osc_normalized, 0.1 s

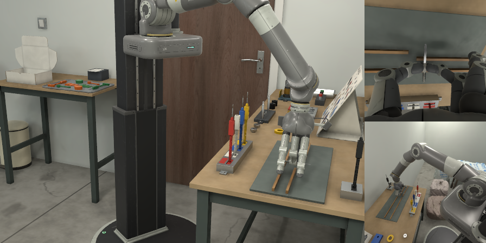R 710 134 38, 5 -7 -100, 55 -83 8, 4, tips 0 -16 157, 30 108 170, 0 11 159, -30 110 168. Base. Camera 1550 -913 556, -79 55 -28, 57 82 2

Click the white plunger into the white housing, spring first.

[0.000, 0.000, 0.000, 0.000, 0.000, 0.000, 1.00, 0.000, 0.000, 0.000, 0.000, -0.019, 0.011, 0.000, 0.000, 0.000, 0.000, -0.014, 0.010, 0.000, 0.000, 0.000]
